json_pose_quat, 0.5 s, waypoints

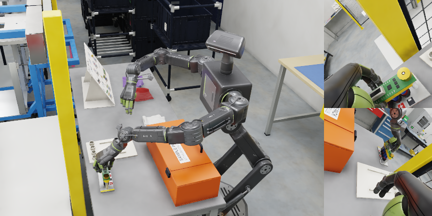R 500 -131 142, 4 8 -100, 42 90 9, 44, tips 14 17 124, 24 76 126, 6 77 125, -10 40 66, -22 39 59. L 685 242 76, 0 0 -100, -100 -2 0, 26, tips 16 -29 124, 24 -70 125, 6 -70 125, -10 -41 57, -22 -41 52. Base. Camera 754 1515 1257, -21 -81 -55, -97 23 3
{"right": {"position": [0.500, -0.131, 0.142], "rotation": [0.011, 0.214, 0.976, 0.045], "gripper": 0.044, "thumb": [0.014, 0.017, 0.124], "index": [0.024, 0.076, 0.126], "middle": [0.006, 0.077, 0.125], "ring": [-0.010, 0.040, 0.066], "little": [-0.022, 0.039, 0.059]}, "left": {"position": [0.685, 0.242, 0.076], "rotation": [0.001, 0.714, -0.700, 0.000], "gripper": 0.026, "thumb": [0.016, -0.029, 0.124], "index": [0.024, -0.070, 0.125], "middle": [0.006, -0.070, 0.125], "ring": [-0.010, -0.041, 0.057], "little": [-0.022, -0.041, 0.052]}, "base": [0.000, 0.000, 0.000]}

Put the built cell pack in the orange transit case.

{"right": {"thumb": [0.015, 0.018, 0.124], "index": [0.023, 0.076, 0.126], "ring": [-0.010, 0.040, 0.067], "little": [-0.021, 0.039, 0.059]}, "left": {"position": [0.685, 0.242, 0.090], "gripper": 0.012, "thumb": [0.018, -0.054, 0.114], "index": [0.023, -0.056, 0.121], "middle": [0.006, -0.058, 0.120], "ring": [-0.011, -0.043, 0.056], "little": [-0.022, -0.042, 0.051]}}
